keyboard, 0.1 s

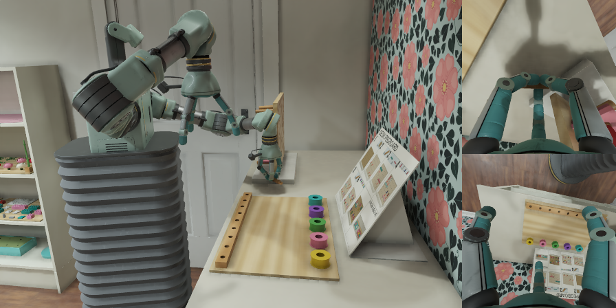R -78 179 875, 0 100 0, 51 0 86, 142, tips 0 -82 147, 71 41 147, -71 41 147. L 137 481 1373, 2 99 10, -89 -3 45, 10, tips 0 10 144, 8 -2 142, -17 -11 147. Base. Camera 530, -1 26 96, 100 5 0

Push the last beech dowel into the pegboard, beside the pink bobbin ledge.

L> a9 r17 w2 q2 x10 index 0 -1 1 middle -1 -1 1
